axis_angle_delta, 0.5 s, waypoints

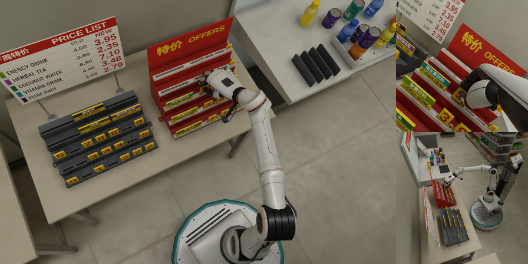R 655 -222 170, 33 3 -94, 94 3 34, 0, tips 26 76 170, 31 97 182, 4 91 182, -13 47 95, -28 47 89. Base. Camera 223 278 1353, 24 -28 -93, -58 -81 9

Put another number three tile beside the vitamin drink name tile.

position: -0.1 0.0 -1.3; rotation: -0.41 -0.63 -0.66 0.1; thumb: 0.1 1.1 -0.5; index: -0.1 -1.2 -0.2; middle: 0.1 -0.7 -0.3; ring: -0.1 0.0 0.0; little: 0.1 0.0 0.0
base: 0.0 0.0 0.0
